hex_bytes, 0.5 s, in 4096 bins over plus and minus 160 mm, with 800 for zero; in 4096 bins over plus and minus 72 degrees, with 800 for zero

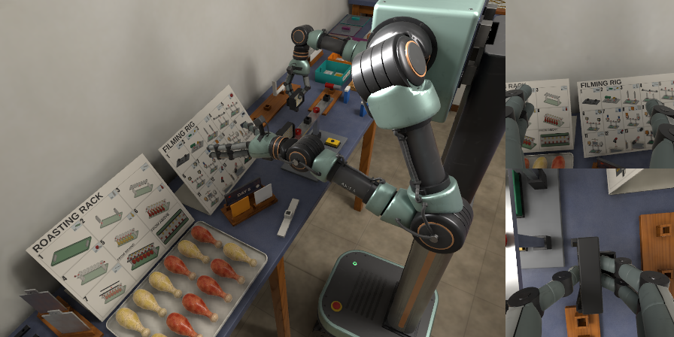R 89 829 1266, -15 96 -22, -83 0 56, 16, tips 0 -16 145, 12 17 146, -12 17 146. L -127 617 761, -81 18 56, 59 11 80, 126, tips 0 75 145, 12 -74 147, -12 -74 147. Base. Camera 1000, -8 69 72, 99 11 0

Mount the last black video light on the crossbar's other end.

75945A41D7E580480AFD58008008008008008008008008008038027F4800800800000800800800800800800800800800800800800
